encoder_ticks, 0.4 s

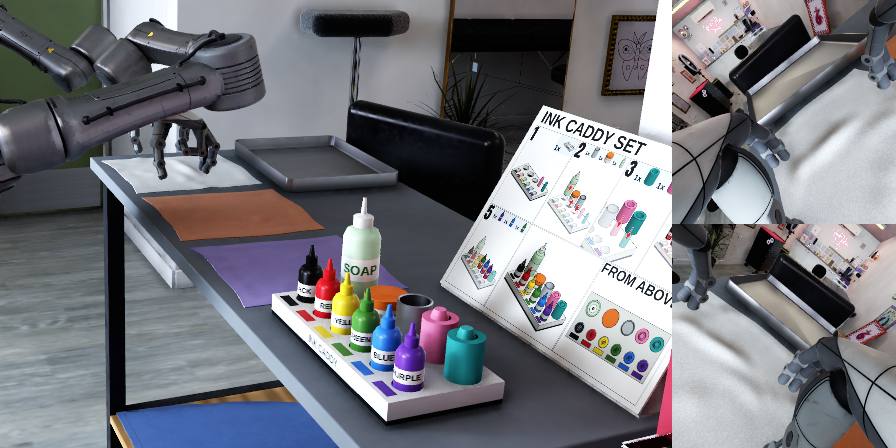R joints 102 30 -75 100 -116 94 -83, 566 71 35, 7 -2 -100, 99 -13 7, 68, tips 12 9 134, 26 93 136, 7 92 135, -11 43 71. L joints 100 84 -102 132 57 -48 71, 608 254 35, 7 -2 -100, -97 24 -7, 68, tips 12 -9 133, 25 -92 135, 7 -93 135, -11 -43 72. Torso joints 485. Base. Camera -294 -1547 525, 58 76 -31, 81 -59 6
3209,2389,1199,3186,726,3119,1106,68,12,9,134,26,93,136,7,92,135,-11,43,71,3184,3008,887,3547,2700,1502,2856,68,12,-9,133,25,-92,135,7,-93,135,-11,-43,72,485,0,0,2048

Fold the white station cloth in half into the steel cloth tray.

3185,2395,1203,3108,752,3077,1025,68,12,9,134,26,93,136,7,93,135,-11,43,71,3199,2957,884,3486,2790,1488,2805,68,12,-8,133,25,-92,135,7,-93,135,-11,-43,72,486,0,0,2048
